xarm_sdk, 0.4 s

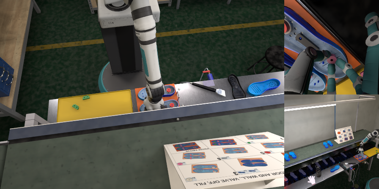R 591 116 44, 0 0 -100, -16 -99 0, 19, tips 0 -17 146, 98 -32 140, 10 14 146, -10 14 146, -98 -32 140. Base. Camera 962 6 1035, -43 6 -90, 14 99 0
arm.set_servo_cartesian([591.0, 116.1, 44.2, 179.9, 0.1, -9.4])
arm.set_gripper_position(101)
arm.move_thumb(0.0, -17.2, 145.9)
arm.move_index(98.2, -31.7, 140.0)
arm.move_middle(10.3, 14.2, 145.9)
arm.move_ring(-10.4, 13.8, 145.9)
arm.move_little(-98.2, -32.0, 140.2)
base.move(0.0, 0.0, 0.0)

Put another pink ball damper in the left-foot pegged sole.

arm.set_servo_cartesian([591.1, 116.3, 35.3, 180.0, 0.0, -9.4])
arm.set_gripper_position(22)
arm.move_thumb(0.0, -14.3, 144.5)
arm.move_index(99.0, -31.8, 139.9)
arm.move_middle(8.7, 11.8, 144.7)
arm.move_ring(-8.9, 11.5, 144.6)
arm.move_little(-98.4, -32.1, 139.9)
